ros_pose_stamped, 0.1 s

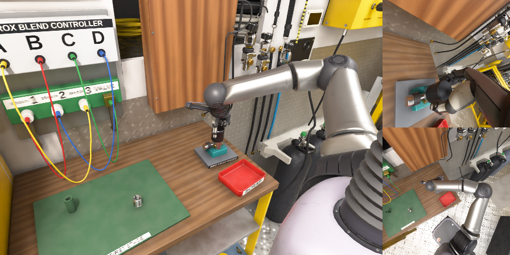R 466 -325 114, -1 0 -100, 28 -96 0, 54, tips 13 6 104, 20 72 105, 5 72 105, -8 34 55. Base. Camera 96 239 553, 56 -63 -54, -74 -67 3
pose: {position: {x: 0.4660, y: -0.3252, z: 0.1141}, orientation: {x: -0.990, y: -0.142, z: 0.004, w: 0.002}}
gripper: {position: 0.0538}
thumb: {thumb_x: 0.0128, thumb_y: 0.0060, thumb_z: 0.1043}
index: {index_x: 0.0195, index_y: 0.0724, index_z: 0.1051}
middle: {middle_x: 0.0054, middle_y: 0.0723, middle_z: 0.1053}
ring: {ring_x: -0.0082, ring_y: 0.0336, ring_z: 0.0551}
base: {forward: 0.0000, left: 0.0000, turn_left: 0.000}

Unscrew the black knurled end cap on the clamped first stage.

pose: {position: {x: 0.4659, y: -0.3240, z: 0.1143}, orientation: {x: -0.988, y: 0.157, z: 0.001, w: 0.000}}
gripper: {position: 0.0542}
thumb: {thumb_x: 0.0129, thumb_y: 0.0052, thumb_z: 0.1043}
middle: {middle_x: 0.0054, middle_y: 0.0725, middle_z: 0.1053}
ring: {ring_x: -0.0082, ring_y: 0.0338, ring_z: 0.0551}
